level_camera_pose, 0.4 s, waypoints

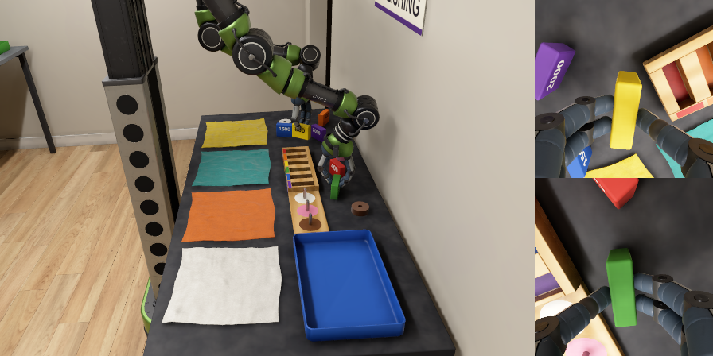R 178 685 1141, 0 100 0, 97 0 -26, 17, tips 0 -18 145, 12 16 146, -12 16 147. L 93 641 1471, 1 100 0, -52 1 -85, 17, tips 0 18 145, 12 -16 147, -12 -17 146. Base. Camera 737, -2 50 86, 100 5 0
R544671535500600500597500474017t500500500i500500500m500500500 L523660618501600500448501415017t500500500i500500500m500500500 B500500500

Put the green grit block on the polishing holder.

R544671535500600500597500474002t500511496i500488495m500489496 L519657585501600500494500400002t500487495i500511496m500508497
